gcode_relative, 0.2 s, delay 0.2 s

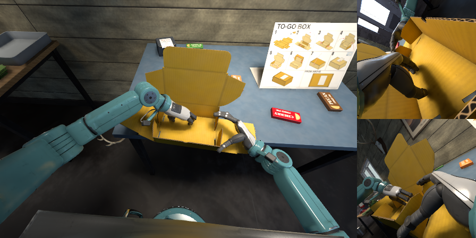R 442 -118 871, 5 99 -12, 97 -2 24, 96, tips 15 -32 111, 21 105 123, 9 112 122. L 506 16 818, 28 -6 -96, 8 100 -4, 57, tips 13 -9 124, 21 -81 125, 4 -82 125. Base. Head 4 54. Camera 148 5 1326, 59 4 -81, 7 -100 0

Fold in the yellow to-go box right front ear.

T1 G91 G1 X2.2 Y-0.4 Z-0.6
T2 G91 G1 X0.0 Y0.0 Z0.0 A0.0 B0.0 C0.0 S54.6
T2 M100 (thumb) 0.0 1.0 0.0
